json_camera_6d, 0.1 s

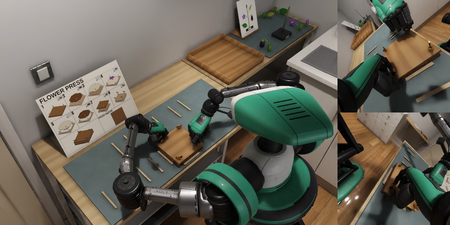R 140 128 1425, 0 70 72, -70 52 -50, 5, tips 18 32 105, 18 62 107, 6 43 74, -10 40 65, -21 39 59. L -47 137 1444, 0 72 70, -76 45 -46, 6, tips 18 -32 107, 18 -63 108, 6 -43 74, -10 -40 66, -21 -39 59. Base. Camera 1173, 0 -70 -71
{"right": {"position": [0.140, 0.128, 1.425], "rotation": [0.717, 0.499, -0.487, -0.697, 0.517, -0.497], "gripper": 0.005, "thumb": [0.018, 0.032, 0.105], "index": [0.018, 0.062, 0.107], "middle": [0.006, 0.043, 0.074], "ring": [-0.010, 0.040, 0.065], "little": [-0.021, 0.039, 0.059]}, "left": {"position": [-0.047, 0.137, 1.444], "rotation": [0.648, 0.532, -0.545, -0.762, 0.452, -0.464], "gripper": 0.006, "thumb": [0.018, -0.032, 0.107], "index": [0.018, -0.063, 0.108], "middle": [0.006, -0.043, 0.074], "ring": [-0.010, -0.040, 0.066], "little": [-0.021, -0.039, 0.059]}, "base": [0.000, 0.000, 0.000]}

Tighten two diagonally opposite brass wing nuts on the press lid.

{"right": {"position": [0.138, 0.129, 1.425], "rotation": [0.975, 0.159, -0.159, -0.224, 0.694, -0.684], "gripper": 0.007, "thumb": [0.018, 0.031, 0.106], "index": [0.018, 0.063, 0.108], "middle": [0.007, 0.043, 0.073], "ring": [-0.010, 0.040, 0.066], "little": [-0.021, 0.039, 0.060]}, "left": {"position": [-0.046, 0.136, 1.444], "rotation": [0.153, 0.690, -0.707, -0.988, 0.110, -0.107], "gripper": 0.007, "thumb": [0.017, -0.032, 0.106], "index": [0.018, -0.063, 0.107], "middle": [0.006, -0.043, 0.074], "ring": [-0.010, -0.040, 0.066], "little": [-0.021, -0.039, 0.060]}, "base": [0.000, 0.000, 0.000]}
